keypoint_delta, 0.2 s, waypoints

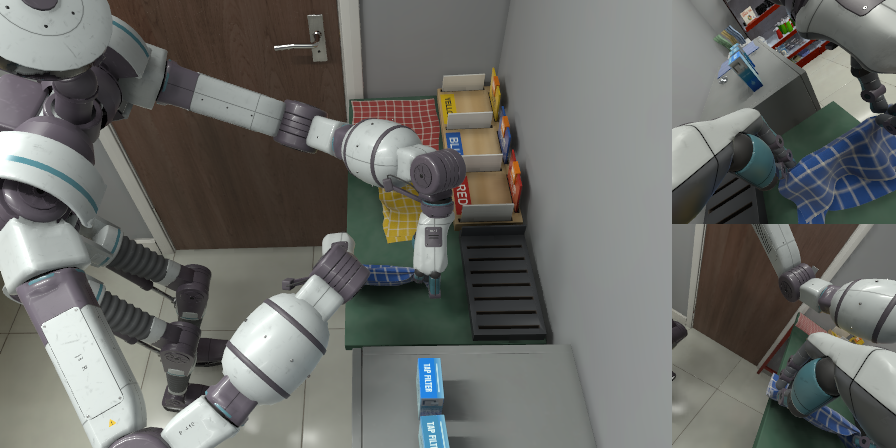R -75 1045 689, 1 100 9, 4 -9 100, 0, tips 20 52 151, 30 69 155, 5 73 152. L 111 1047 677, 1 99 10, 5 -10 99, 0, tips 16 -58 149, 34 -59 154, 6 -80 152. Base. Camera 1125, -6 78 62, 100 8 0

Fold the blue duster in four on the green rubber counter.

R500510491499500496499501496t504516494i499484494m500498499 L499510491500501496500500496t508488495i495512494m500500500 B500500500
